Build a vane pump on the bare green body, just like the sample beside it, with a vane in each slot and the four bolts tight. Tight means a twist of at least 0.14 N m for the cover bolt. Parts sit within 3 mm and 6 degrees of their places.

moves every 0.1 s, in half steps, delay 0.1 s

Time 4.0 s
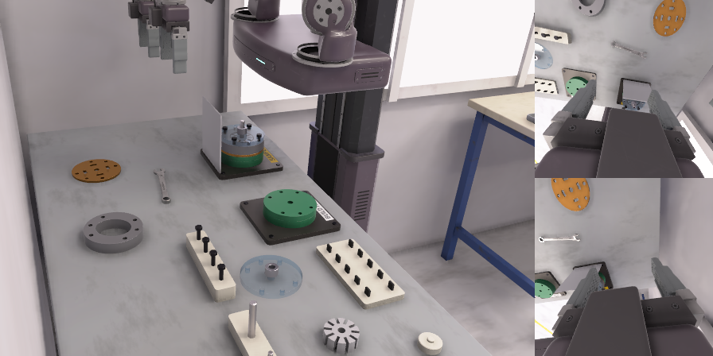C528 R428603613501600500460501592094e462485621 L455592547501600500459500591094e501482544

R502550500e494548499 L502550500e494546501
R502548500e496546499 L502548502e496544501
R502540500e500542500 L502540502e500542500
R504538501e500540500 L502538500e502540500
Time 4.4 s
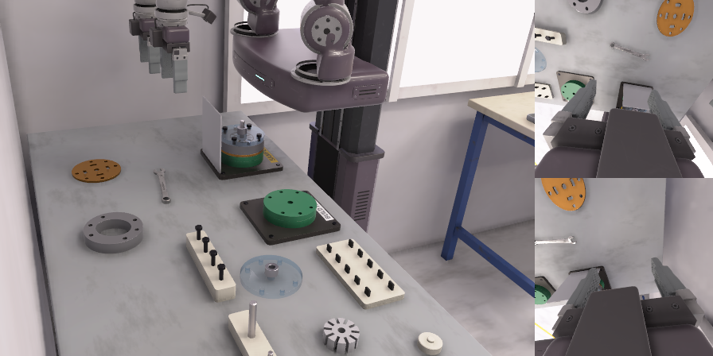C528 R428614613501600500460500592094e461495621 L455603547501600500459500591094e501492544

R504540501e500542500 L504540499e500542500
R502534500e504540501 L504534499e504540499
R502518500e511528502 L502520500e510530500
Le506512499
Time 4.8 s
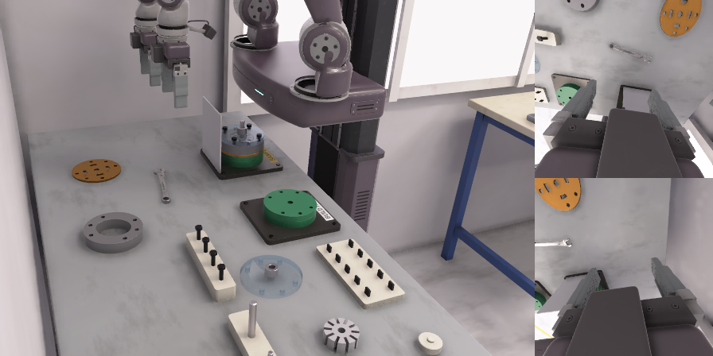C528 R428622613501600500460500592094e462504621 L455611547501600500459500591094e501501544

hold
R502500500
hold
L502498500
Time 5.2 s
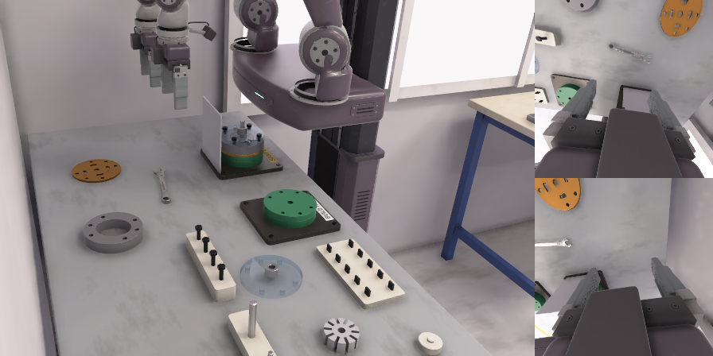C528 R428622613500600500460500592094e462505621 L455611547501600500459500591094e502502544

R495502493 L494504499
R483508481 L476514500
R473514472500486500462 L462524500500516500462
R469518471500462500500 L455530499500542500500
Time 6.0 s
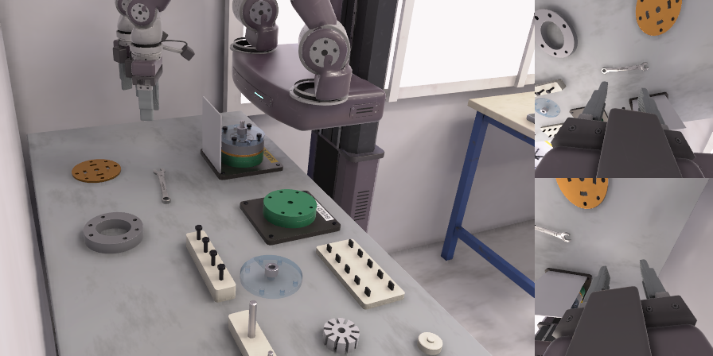C528 R417628603501600500423501563056e453512615 L439622547502600500508500600056e487511545

R449532452500424500500 L425556498498580502500
R447534450498424502500 L427560498498580502500
R450534454498424502500 L435558499501578504500
R454534457498424502500 L443556499501578504500
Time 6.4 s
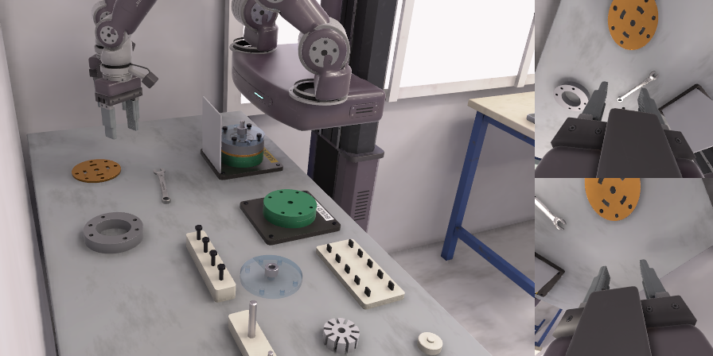C528 R406636593501600500401501511056e444521608 L423634547502600500563499578056e473526545

R459534460498424502500 L451562500501562504500
R464534465500424502500 L457576499500530502500
R466542467500440502500 L467576499
R466556467498470502500 L484558499
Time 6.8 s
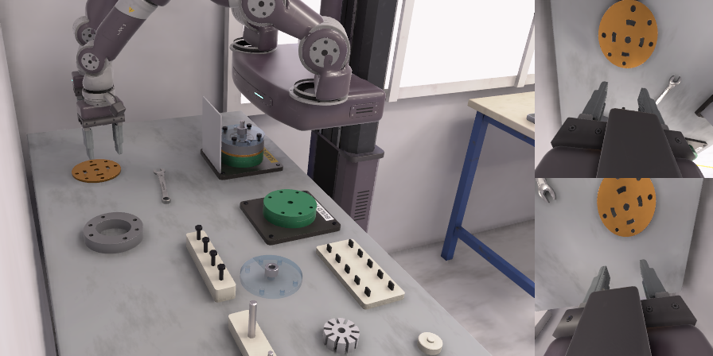C528 R396644585501600501410501456056e437531603 L413650547502600500586498551056e463542545

R473560474498490502500 L496536499
R486548486 L502512500
R497530496
R502510500
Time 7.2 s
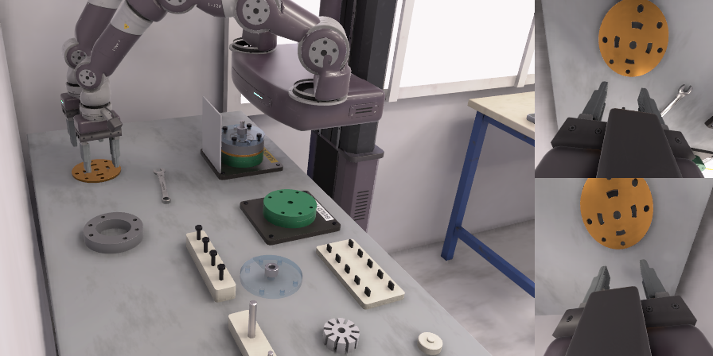C528 R391656580501600500414501448056e431544598 L411656547501600500586499551056e460549545

hold
hold
hold
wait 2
R504496501 L504498499
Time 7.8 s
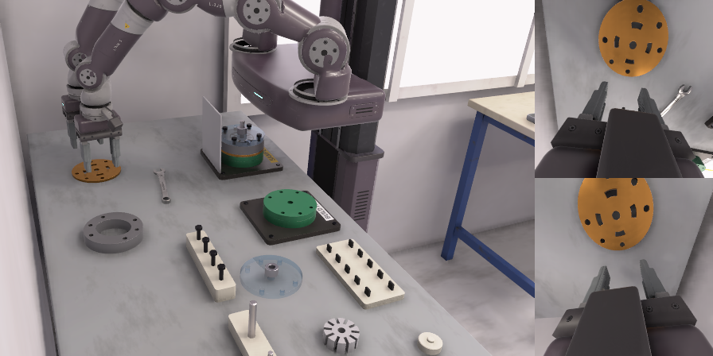C528 R391656580500600500414500449056e431545598 L411656547501600500586499551056e460549545

hold
L504496499
hold
hold
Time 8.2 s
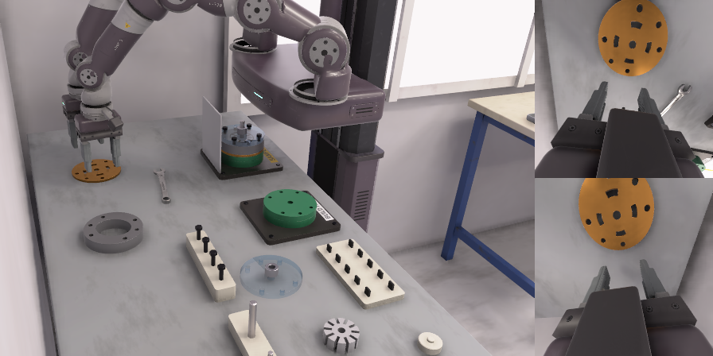C528 R391656581500600500414500449056e431545598 L411656547500600500586499551056e460549545

R504516489 L504516501
R507534481500498500500 L504532501498500502500
R507540483 L504536501
R504532489 L502532502
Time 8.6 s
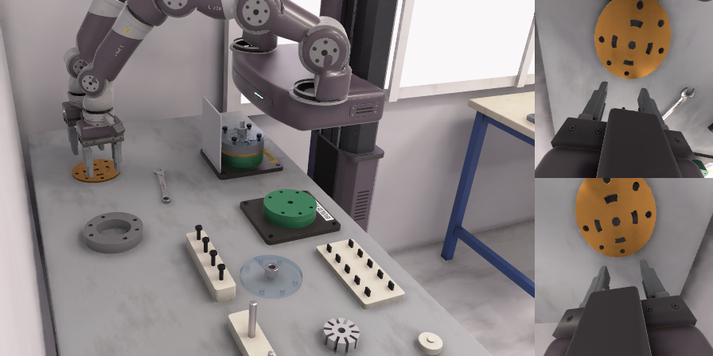C528 R392661578500600500414500448056e431548597 L412660547500600500586500551056e459551545

R505526493 L503530504
R505518495 L501524504
R506510497 L501518504
L499512504
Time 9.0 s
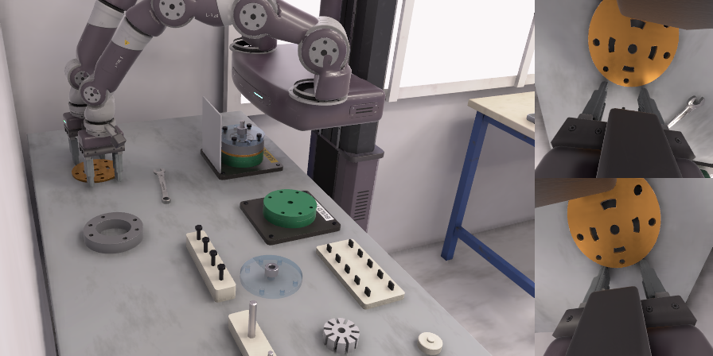C528 R392666577500600500414500448056e430553595 L412667548500600499586500551056e458556546

L500508502
L500504500
hold
hold
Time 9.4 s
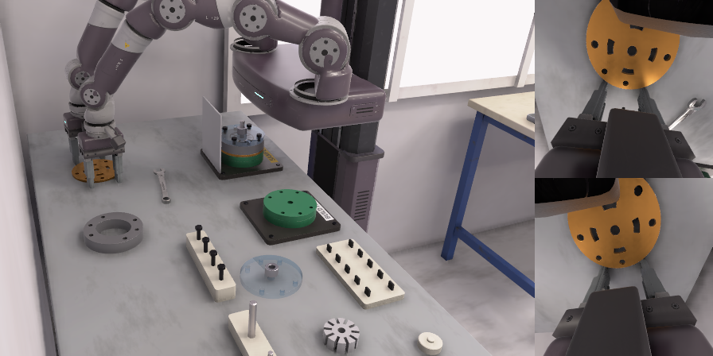C528 R392666577500600500415500448056e430553595 L411668548500600500586500551056e458558546

R506500497 L498504502
R507502493 L497504507
R509502490 L493502509
R509502490 L494502511
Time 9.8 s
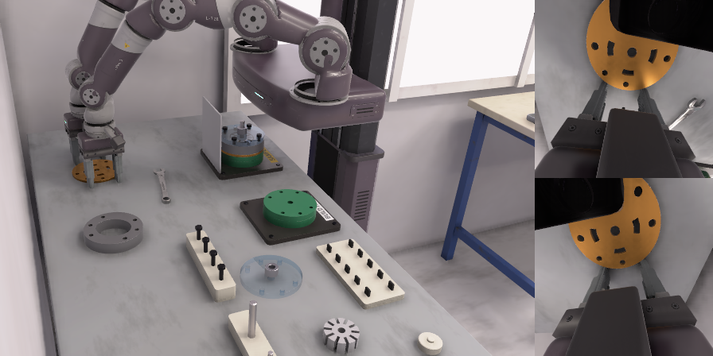C528 R393666576500600501414500448056e430553594 L411668549501600500586500551056e458559546

R508502489 L492502513
R508502489
L490502516
hold
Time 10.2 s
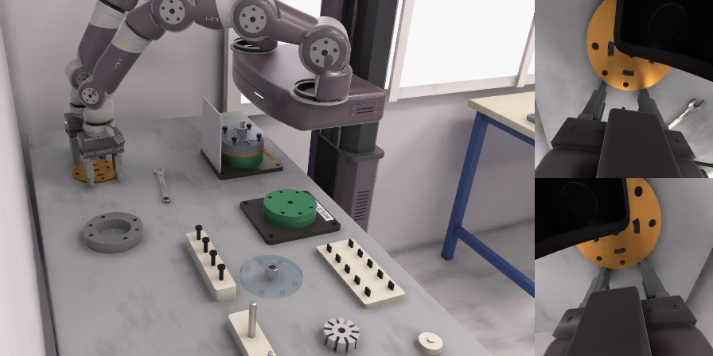C528 R393666576499600502414500449056e430553594 L411668549502600498585499552056e458559547

hold
R510484488 L492484513
R512464486 L494464513
R517446479 L499442506
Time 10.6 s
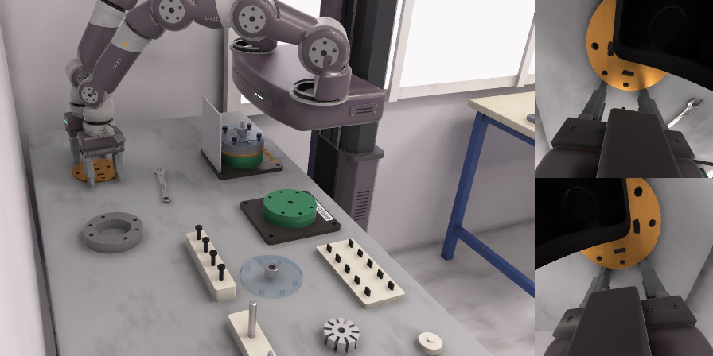C528 R393665576499600502414500448056e430553594 L412666549502600498585499552056e458558547

R528438473496498499500 L510434500505500505500
R531450465496490499500 L522444496505492505500
R530466459495480497500 L530460495505482505500
R531478454495474497500 L534474494505476505500
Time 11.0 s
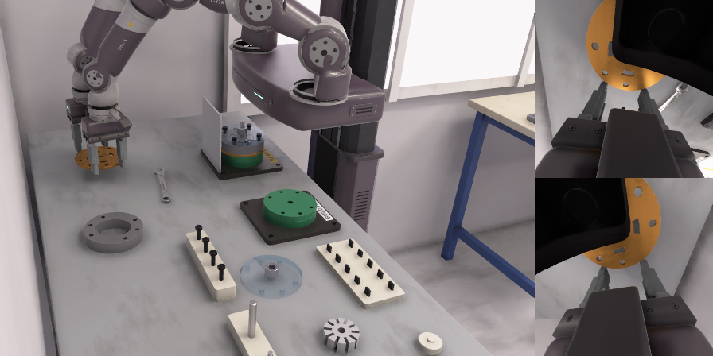C528 R397655572499600502417500444057e435543593 L417656546502600498582500557057e461547546

R536484449495472497500 L537480492505474505500
R542490446495472497500 L541484489503474506500
R547492444495470497500 L546486486503472506500
R551494441495470497500 L546490484505474505500
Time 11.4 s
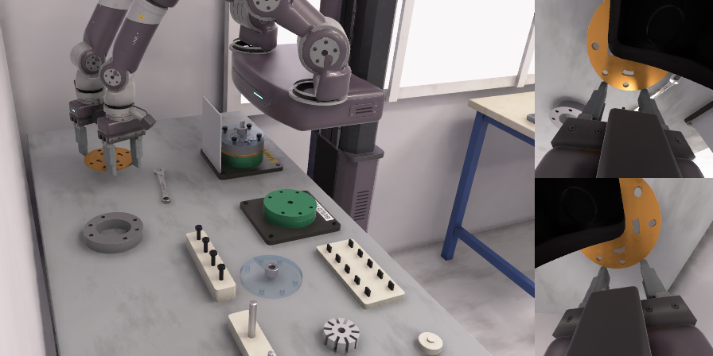C528 R402652564499600502431500428057e439541588 L427654542501600498569501573057e465539543

R553496441495470497500 L546492482505474505500
R553498443495470497500 L544492483503474504500
R554498445497472496500 L540490483503474504500
R550498449497472496500 L534492486503474506500
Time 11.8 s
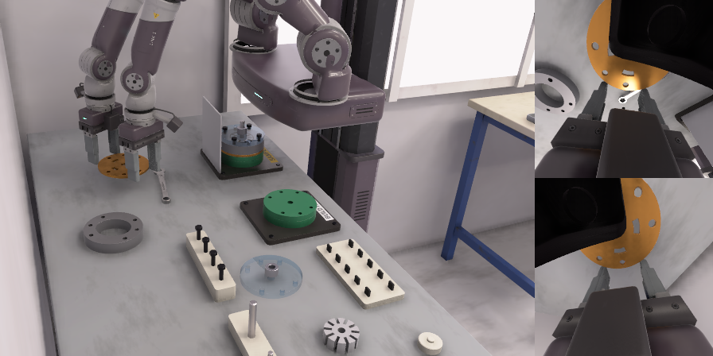C528 R411652553498600502448500415057e444541582 L440654536502600498552500586057e469534539

R545498454495474497500 L527492490503476506500
R539500465495482495500 L515494493501484506500
R533502476497490494500 L505494495501492506500
R524500488 L496494499
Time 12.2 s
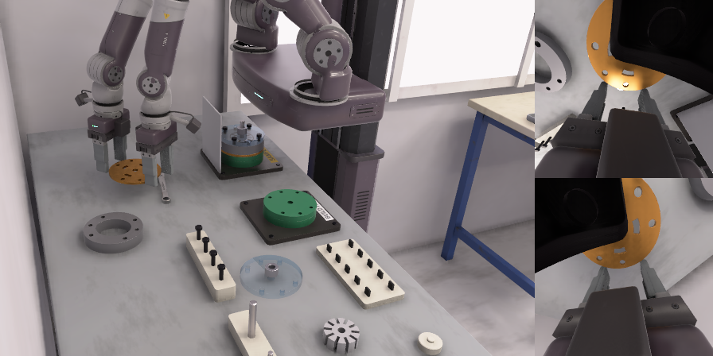C528 R417652545498600501462500408057e448542577 L448654533503600499537500593057e471531536

hold
hold
R514498498
hold
B496503500
